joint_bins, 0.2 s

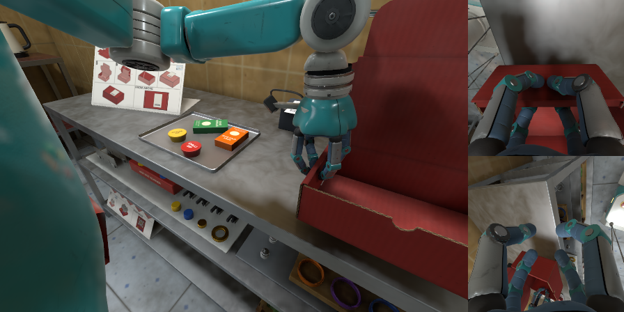R joints 19 79 -27 140 60 -65 -76, 374 -296 921, 45 24 -86, -71 68 -18, 36, tips 0 -24 123, 24 0 123, 0 25 123, -24 0 123. L joints 49 46 -53 111 67 -89 -58, 414 171 848, 4 -14 -99, 56 82 -9, 10, tips 0 11 122, 12 0 122, 0 -12 122, -12 0 121. Torso joints 444. Base. Head 49 34. Camera 134 67 1055, 54 62 -57, 76 -65 0

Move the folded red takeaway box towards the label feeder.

128 128 128 128 128 127 129 73 128 128 128 128 128 128 128 128 128 128 128 128 114 150 136 136 132 136 123 1 128 128 128 128 128 128 128 128 128 128 128 128 128 128 128 128 128 128
